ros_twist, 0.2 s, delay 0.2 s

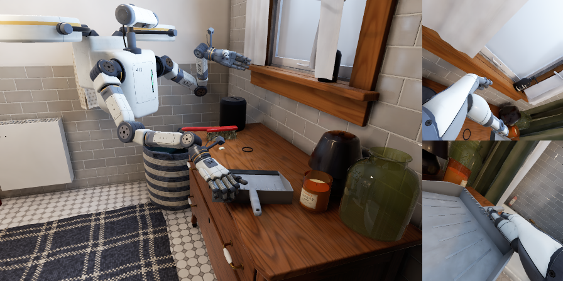R 659 -273 7, 37 -10 -92, 81 -45 38, 0, tips 64 96 80, 23 81 105, 5 85 111, -14 78 106, -32 69 92. L 448 248 382, 79 -59 -15, -57 -81 16, 96, tips 15 12 123, 21 -106 124, 4 -106 125, -13 -107 122, -28 -104 102. Camera 943 -883 470, -45 81 -37, 87 49 1

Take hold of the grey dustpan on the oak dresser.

right_twist: {linear: {x: -0.079, y: 0.062, z: 0.002}, angular: {x: 0.00, y: 0.00, z: 0.00}}
right_gripper: {position: 0.000}
right_thumb: {thumb_x: 0.000, thumb_y: 0.000, thumb_z: 0.000}
right_index: {index_x: 0.000, index_y: 0.000, index_z: 0.000}
right_middle: {middle_x: 0.000, middle_y: 0.000, middle_z: 0.000}
right_ring: {ring_x: 0.000, ring_y: 0.000, ring_z: 0.000}
right_little: {little_x: 0.000, little_y: 0.000, little_z: 0.000}
left_twist: {linear: {x: 0.000, y: 0.000, z: 0.000}, angular: {x: 0.00, y: 0.00, z: 0.00}}
left_gripper: {position: 0.096}
left_thumb: {thumb_x: 0.000, thumb_y: 0.000, thumb_z: 0.000}
left_index: {index_x: 0.000, index_y: 0.000, index_z: 0.000}
left_middle: {middle_x: 0.000, middle_y: 0.000, middle_z: 0.000}
left_ring: {ring_x: 0.000, ring_y: 0.000, ring_z: 0.000}
left_little: {little_x: 0.000, little_y: 0.000, little_z: 0.000}
